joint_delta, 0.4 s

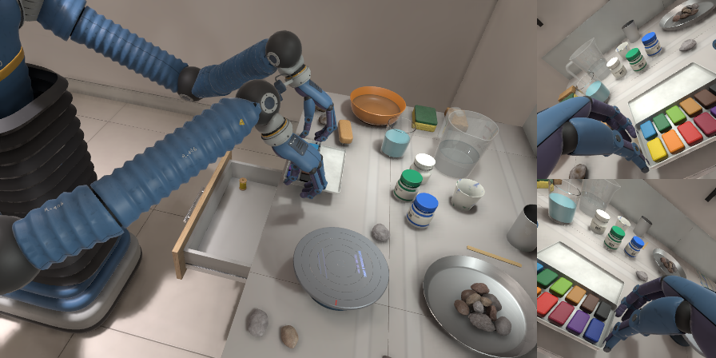R joints 84 26 -69 87 47 -82 67, 900 -43 414, -2 15 -99, 99 -15 -4, 31, tips 15 18 145, 23 63 143, 6 64 143, -10 65 137. L joints 61 18 -29 90 25 -96 41, 897 143 413, -2 -15 -99, -99 -15 4, 30, tips 15 -19 144, 23 -64 143, 6 -64 142, -10 -65 137. Torso joints 232. Camera 951 -688 1011, -13 72 -68, 97 24 6

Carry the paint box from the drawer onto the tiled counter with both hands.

R478489496473479537491501t503497500i503502501m500500500r500500500 L483493494472488548494501t504501500i502501499m500500500r500500500
